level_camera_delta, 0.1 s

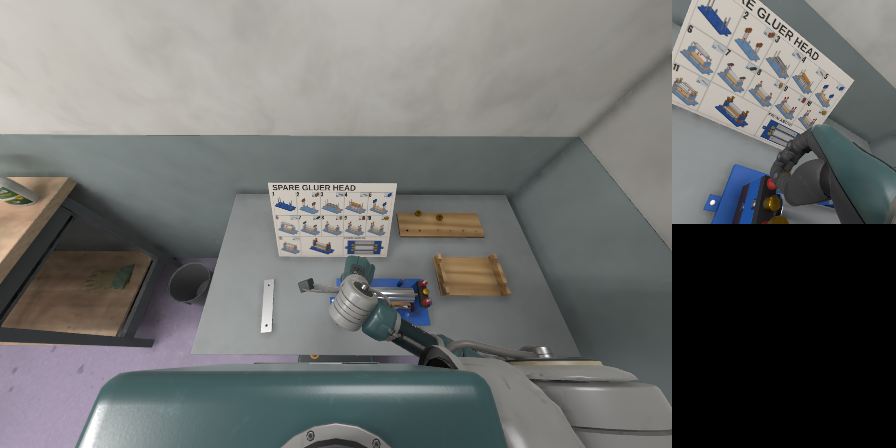R 40 632 188, -1 100 1, 23 -1 97, 0, tips 25 47 119, 24 56 125, 7 62 126, -10 43 56, -22 42 51. Base. Head 0 60. Camera 795, 0 86 50, 100 0 0

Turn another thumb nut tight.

R501502496499499499501t491492503i499497499m499494498r500499500l500500500 B500500500
